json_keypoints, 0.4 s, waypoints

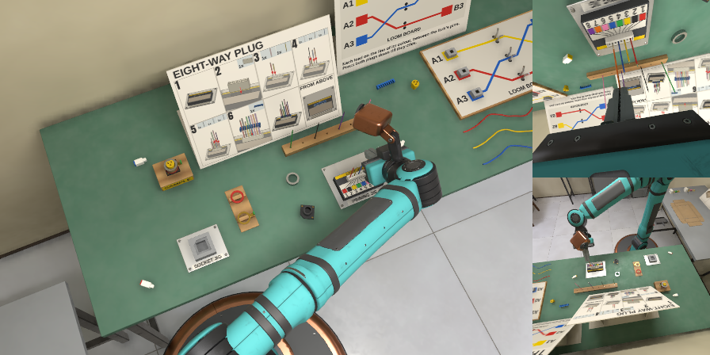R 487 -356 153, 66 18 -73, -26 97 0, 1. Camera -30 -27 1392, 37 -5 -93, -14 -99 0
{"arm": {"points": [407.3, -376.8, 240.6, 489.4, -365.9, 153.2, 483.9, -345.3, 153.2]}}

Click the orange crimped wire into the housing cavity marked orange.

{"arm": {"points": [407.0, -376.3, 231.8, 488.9, -364.8, 144.4, 483.8, -345.4, 144.4]}}
